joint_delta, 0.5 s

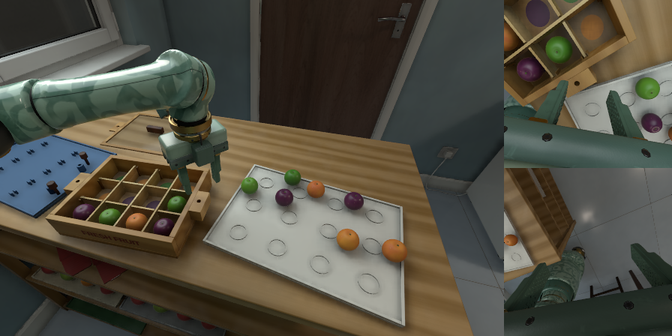R joints 136 52 -99 76 -131 143 148, 542 -384 303, 0 0 -100, 0 -100 0, 110. L joints 98 61 -80 115 130 -119 -27, 477 288 103, 0 0 -100, 86 -51 0, 53. Torso joints 215. Base. Head 26 41. Camera 198 37 455, 68 33 -66, 44 -90 0

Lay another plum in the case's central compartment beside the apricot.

L514274474344473509565500 B500500500
